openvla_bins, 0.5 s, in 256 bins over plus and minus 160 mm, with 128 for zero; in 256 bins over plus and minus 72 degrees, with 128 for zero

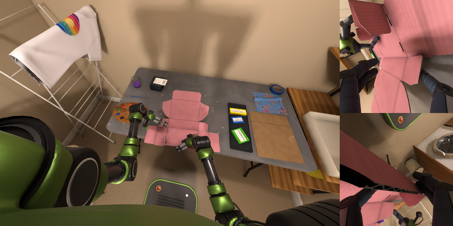R 72 219 883, -61 38 69, -57 39 -72, 68, tips 0 -40 144, 12 42 146, -12 49 146. L -52 75 938, 80 46 39, -40 -9 91, 79, tips 0 49 146, 12 -47 147, -12 -47 146. Base. Camera 1650, 0 -56 -83

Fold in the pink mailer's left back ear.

128 128 128 128 128 128 145 128 128 128 128 128 128 128 128 128 173 141 103 128 128 128 160 128 128 128 128 128 128 128 128 128 128 128 128
